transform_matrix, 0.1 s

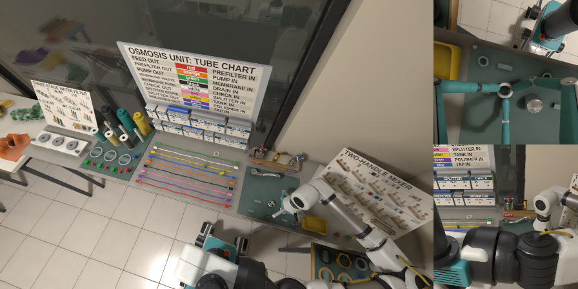R 379 -240 -11, 0 0 -100, 17 99 0, 26, tips 0 -20 166, 16 10 166, -17 9 166. Base. Camera 97 15 974, 47 19 -86, 36 -93 -1
matrix: -0.985 0.171 -0.003 0.379 0.171 0.985 0.001 -0.240 0.003 0.000 -1.000 -0.011; gripper: 0.026; thumb: 0.000 -0.020 0.166; index: 0.016 0.010 0.166; middle: -0.017 0.009 0.166
base: 0.000 0.000 0.000

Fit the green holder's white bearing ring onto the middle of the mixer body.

matrix: -0.985 0.170 -0.003 0.380 0.170 0.985 0.000 -0.240 0.003 0.000 -1.000 0.002; gripper: 0.011; thumb: 0.000 -0.011 0.161; index: 0.006 0.003 0.161; middle: -0.007 0.003 0.161
